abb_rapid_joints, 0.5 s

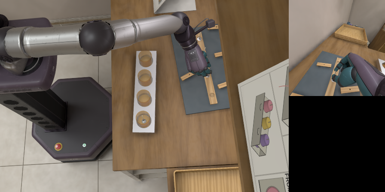R joints 13 70 38 69 83 -65 -25, 745 -30 888, 47 2 -88, 5 -100 0, 2, tips 15 34 124, 16 59 125, 7 44 74, -10 40 66, -21 39 60. Torso joints 726. Base. Camera 557 -516 2010, -6 33 -94, 100 -5 -8
MoveAbsJ [12.9,69.9,38.5,68.9,83.3,-64.7,-24.5], vmax, fine, tool0;
g_MoveTo 2.5;
Set_thumb [14.8,33.7,124.1];
Set_index [15.8,58.8,125.2];
Set_middle [6.7,43.6,74.3];
Set_ring [-9.6,40.0,66.3];
Set_little [-21.2,39.0,60.1];
Set_torso [726.3];
Set_base [0.0,0.0,0.0];

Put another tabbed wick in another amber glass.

g_MoveTo 0.0;
Set_thumb [14.9,40.3,124.2];
Set_index [16.0,52.2,125.4];
Set_middle [6.6,43.6,73.8];
Set_ring [-9.7,40.0,65.6];
Set_little [-21.4,39.1,59.8];
Set_base [-0.1,-0.2,0.0];
